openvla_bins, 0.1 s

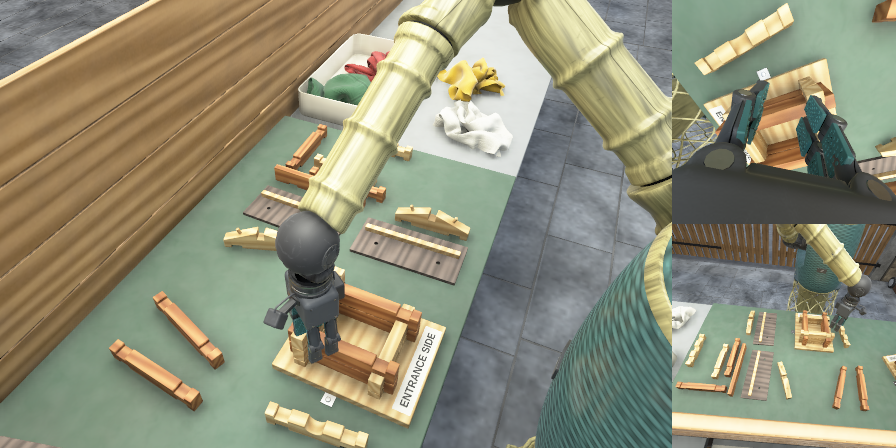R -35 188 853, 2 70 71, -47 -62 63, 46. Base. Camera 880, -1 -71 -70

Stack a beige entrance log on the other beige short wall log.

128 139 122 127 143 143 106 128 128 128
